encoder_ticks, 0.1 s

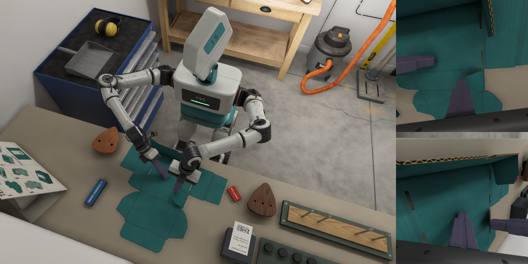R joints 111 42 -110 100 -61 42 -110, 531 -41 16, 25 62 -74, 28 69 67, 0. L joints 119 17 -110 74 -67 69 -129, 588 43 54, 27 -19 -94, 4 98 -18, 0. Torso joints 215. Base. Camera 908 228 1151, -50 -15 -85, -33 94 3
3314,2521,798,3184,1350,2523,791,0,3399,2242,792,2889,1291,2837,585,0,215,0,0,2048

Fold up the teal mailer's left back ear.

3301,2507,788,3176,1351,2534,789,0,3352,2355,841,3002,1322,2730,604,0,214,0,0,2048
